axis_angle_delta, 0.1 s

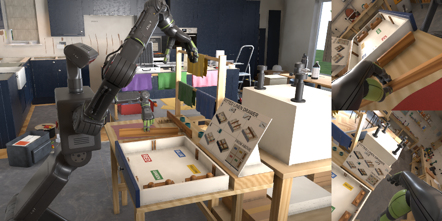R 402 -279 586, 0 0 -100, 100 0 0, 96, tips 15 -12 123, 21 106 124, 4 106 125, -13 107 122, -28 104 102. L 466 363 69, 1 0 -100, 12 99 0, 2, tips 15 -38 124, 24 -54 126, 6 -56 125, -10 -42 56, -22 -41 51. Base. Camera -83 -1336 717, 36 89 -28, 93 -37 0

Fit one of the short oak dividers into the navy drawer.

right position: 0.0 0.0 0.0
left position: -0.1 0.0 2.9; rotation: -0.48 0.64 -0.60 0.1; gripper: 0.0; thumb: 0.6 -3.3 -1.7; index: -0.5 1.9 -0.9; middle: -0.1 1.5 -0.8; ring: 0.0 -0.2 -0.1; little: 0.1 0.0 0.0
base: 0.0 0.0 0.0
